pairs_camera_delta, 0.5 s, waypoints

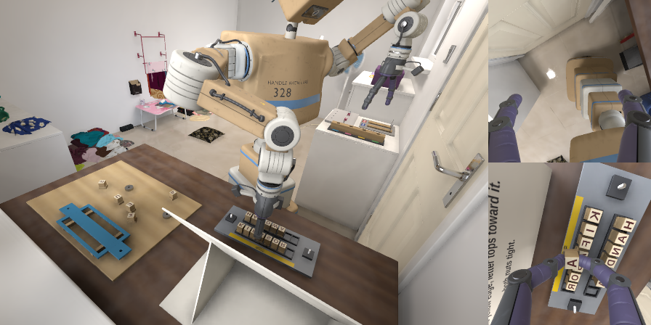R 41 188 609, -10 83 54, 26 -50 82, 11, tips 0 -11 145, 0 16 146. L 468 -208 787, -9 84 54, -84 22 -50, 126, tips 0 75 146, 0 -74 147. Base. Camera 1292, 10 -84 -54

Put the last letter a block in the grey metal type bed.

R: position x=+89 y=+23 z=-11 rotation rx=-1.6 ry=+10.3 rz=+6.2 grip=-11 thumb thumb_x=+0 thumb_y=+28 thumb_z=-17 index index_x=+0 index_y=-43 index_z=-28 | L: position x=+1 y=+0 z=+0 rotation rx=-0.1 ry=+0.0 rz=+0.0 | base forward=+0 left=+0 turn_left=+0.0
